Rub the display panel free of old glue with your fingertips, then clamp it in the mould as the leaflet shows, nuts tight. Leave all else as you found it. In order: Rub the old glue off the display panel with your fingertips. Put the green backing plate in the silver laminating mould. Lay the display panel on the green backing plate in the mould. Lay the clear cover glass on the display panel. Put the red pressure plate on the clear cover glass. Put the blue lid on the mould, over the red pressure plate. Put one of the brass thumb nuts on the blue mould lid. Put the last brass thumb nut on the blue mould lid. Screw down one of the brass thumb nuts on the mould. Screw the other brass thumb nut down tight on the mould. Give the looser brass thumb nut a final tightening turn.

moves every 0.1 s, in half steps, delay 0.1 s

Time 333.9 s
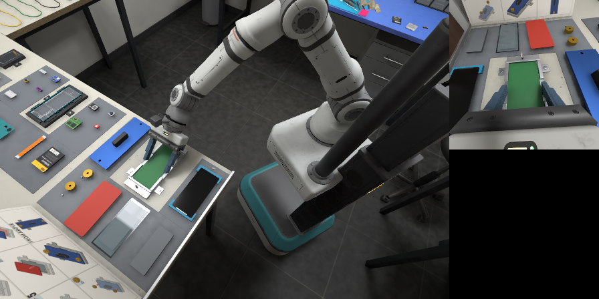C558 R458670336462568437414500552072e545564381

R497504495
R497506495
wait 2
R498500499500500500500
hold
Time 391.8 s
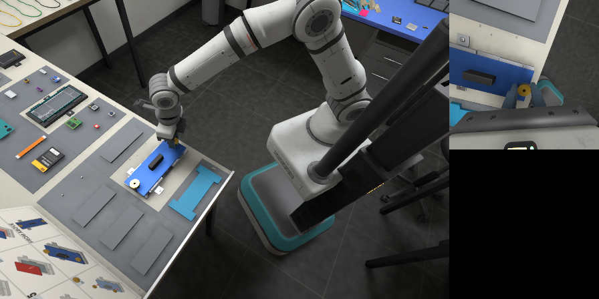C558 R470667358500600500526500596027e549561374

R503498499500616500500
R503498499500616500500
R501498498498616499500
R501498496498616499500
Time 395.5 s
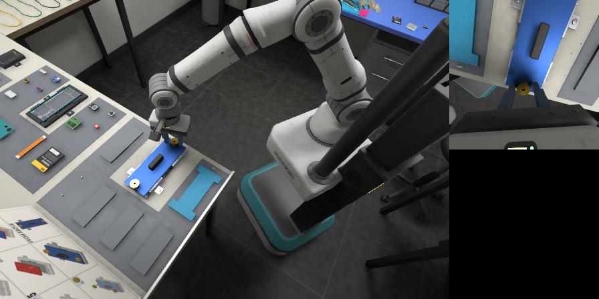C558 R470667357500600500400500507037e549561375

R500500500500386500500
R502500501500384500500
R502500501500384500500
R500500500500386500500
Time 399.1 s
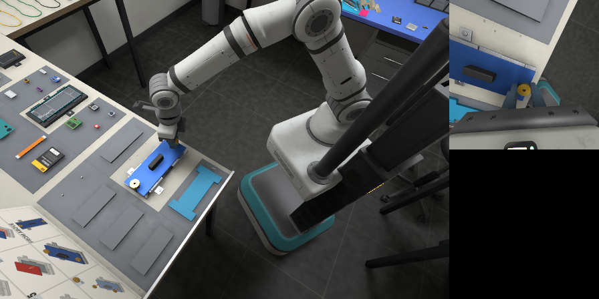C558 R471667357500600500518500598026e549561375

R502498501501614498500
R502498501500616500500
R502498501500616500500
R501498498501614498500
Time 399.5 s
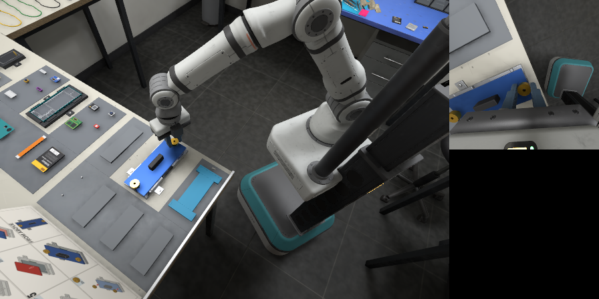C558 R471667358500600500583500555026e549561375

R501498498501614498500
R501498498500616500500
R501498498500616500500
R499498497500614500500
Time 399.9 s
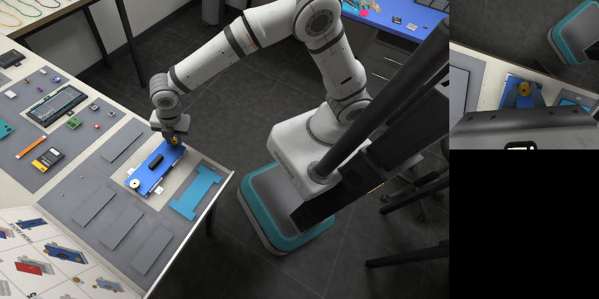C558 R471667358500600500598500479026e549561375

R498498499500614500500
R498498499500616500500
R498498499500616500500
R498498499500616500500
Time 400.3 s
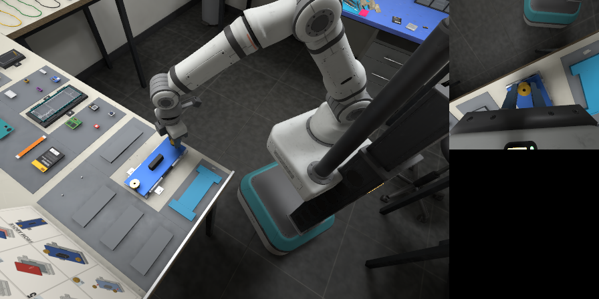C558 R471667358500600500552500415026e549561375

R498498499500614500500
R498498499500614500500
R497498501500616500500
R497498501500616500500
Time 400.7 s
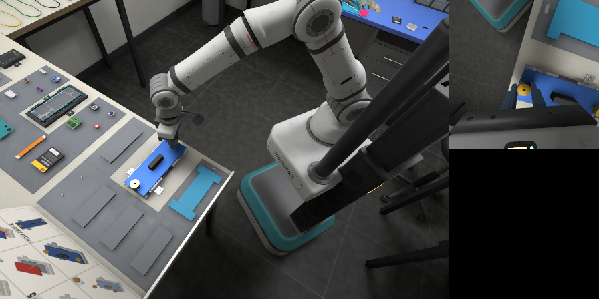C558 R471667357501600500475500403026e549561374

R497498501500616500500
R497498501500614500500
R497498501500614500500
R499498502500616500500
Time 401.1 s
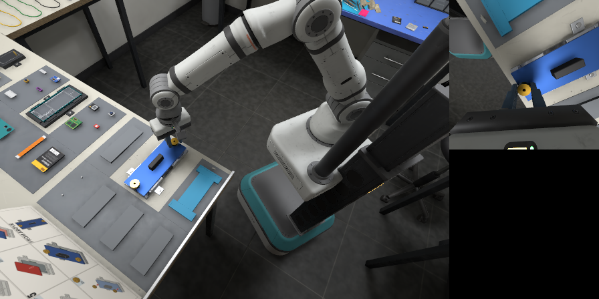C558 R471667357500600500413500451026e549561375

R499498502502616501500
R499498502500616500500
R499498502500604500500
R499498502500566500500
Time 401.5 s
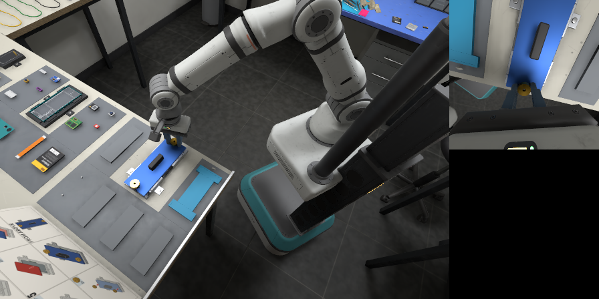C558 R471667357500600500404500529026e549561374

hold
hold
R501498503501500498511
hold
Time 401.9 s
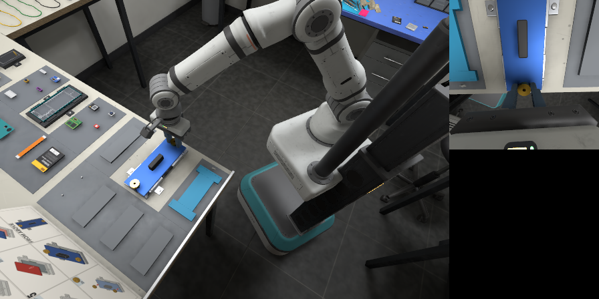C558 R471667357500600500412500547026e549561374

hold
hold
hold
R500500500500472500500
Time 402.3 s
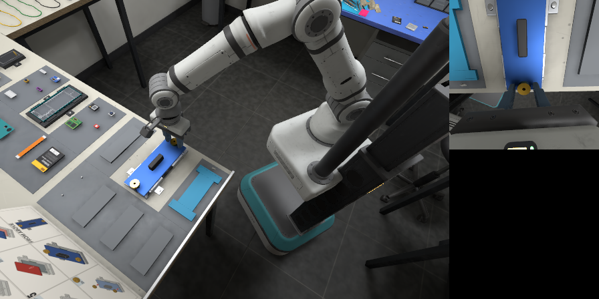C558 R471667357501600500412501547037e549561375

R500500500500428500500
R500500500500396500500
R500500500500386500500
R500500500500386500500
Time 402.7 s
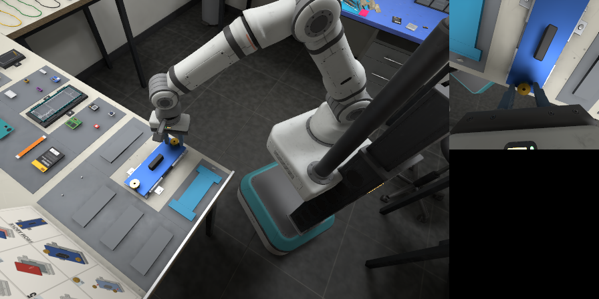C558 R471667358501600500400501497037e549562374

R500500500500386500500
R500500500500384500500
R500500500500384500500
R500500500500386500500
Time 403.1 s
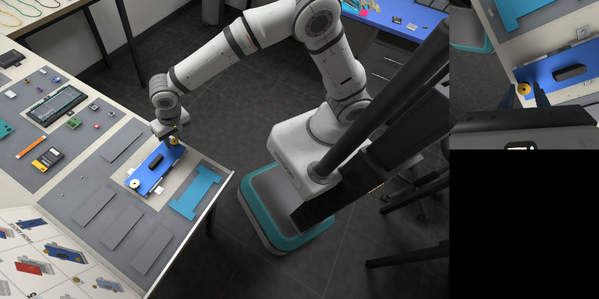C558 R471667358500600500433501426037e549562374

R500500500500386500500
R500498500500384500500
R500498500500384500500
R500500500500386500500
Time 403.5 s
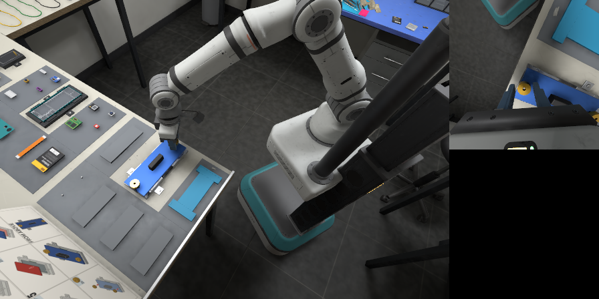C558 R471667357500600500507500400037e549561374

R500500500501386498500
R500500500501386498500
R500500500500384500500
R502500501500384500500
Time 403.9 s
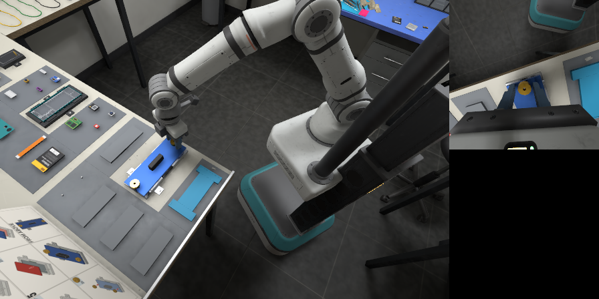C558 R471667357501600500576500435037e549562374

R502498501500384500500
R500498500500386500500
R500500500500386500500
R500500500500386500500
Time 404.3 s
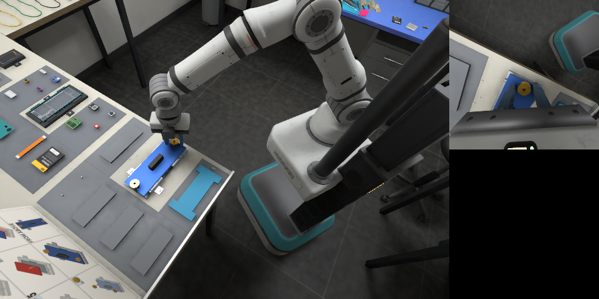C558 R471667357500600500599500511037e549561374

R500500500500384500500
R500500500500384500500
R500500500500386500500
R500500500500386500500
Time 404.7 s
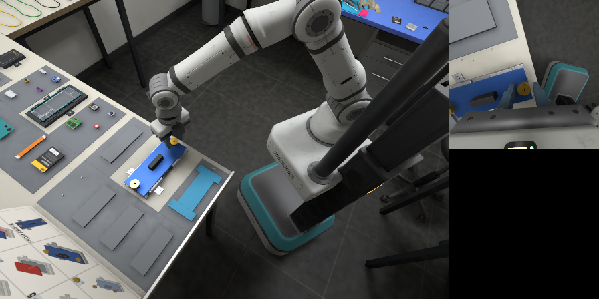C558 R471667358500600500561500579037e549561374

R500500500500386500500
R500500500500412500500
R500500500500456500500
hold
